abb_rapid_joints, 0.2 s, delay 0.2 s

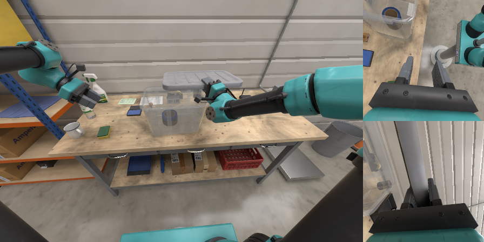R joints -17 10 128 -9 -53 72, 602 -162 1272, 90 36 23, -24 0 97, 23. L joints 7 15 79 25 89 83, 543 340 1231, 1 -71 -71, -100 -1 0, 45. Camera 54 -6 1510, 76 -6 -65, -8 -100 0
T_ROB_R: MoveAbsJ [-17.4,10.0,127.7,-9.2,-53.0,72.4], vmax, fine, tool0;
T_ROB_R: g_MoveTo 22.6;
T_ROB_L: MoveAbsJ [6.6,15.3,79.0,24.7,88.5,82.8], vmax, fine, tool0;
T_ROB_L: g_MoveTo 44.8;

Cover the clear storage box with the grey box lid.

T_ROB_R: MoveAbsJ [-27.0,17.2,119.9,3.5,-48.7,65.1], vmax, fine, tool0;
T_ROB_R: g_MoveTo 0.5;
